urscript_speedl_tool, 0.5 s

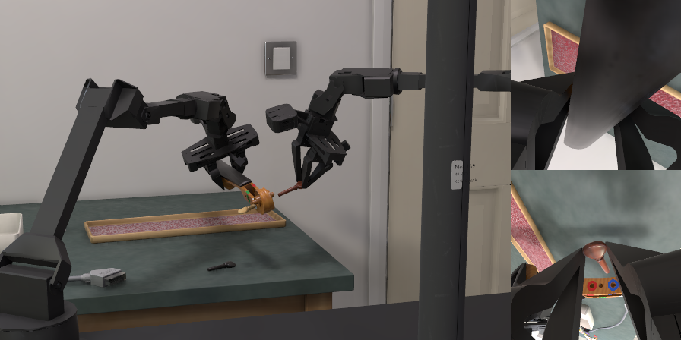R 84 306 1529, -32 91 27, 36 38 -85, 21. L -57 337 1669, 12 84 53, -90 32 -30, 27. Camera 461, 0 18 98, 100 1 0

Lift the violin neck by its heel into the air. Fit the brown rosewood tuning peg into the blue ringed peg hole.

speedl(in_tool([-0.001, -0.014, -0.011, 0.00, 0.02, -0.19]), a=5) # right
rq_move(214) # right
speedl(in_tool([-0.002, 0.000, -0.001, -0.01, 0.00, -0.01]), a=5) # left
rq_move(191) # left
